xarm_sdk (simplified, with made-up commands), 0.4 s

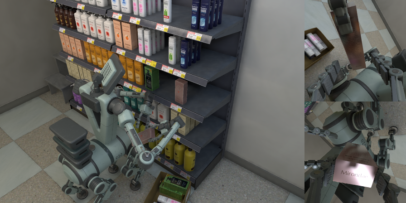R 204 -320 677, -35 71 -61, -65 -65 -39, 71. L 228 -218 665, -73 -33 -60, -67 26 69, 76. Camera -718 -1210 1856, 60 56 -58, 66 -75 -4
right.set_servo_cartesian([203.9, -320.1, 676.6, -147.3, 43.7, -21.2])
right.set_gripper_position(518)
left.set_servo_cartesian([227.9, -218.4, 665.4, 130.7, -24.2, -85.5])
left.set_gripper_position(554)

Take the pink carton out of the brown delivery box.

right.set_servo_cartesian([203.9, -320.4, 676.4, -147.0, 43.8, -21.0])
right.set_gripper_position(450)
left.set_servo_cartesian([208.4, -226.1, 650.7, 131.3, -24.0, -85.2])
left.set_gripper_position(557)
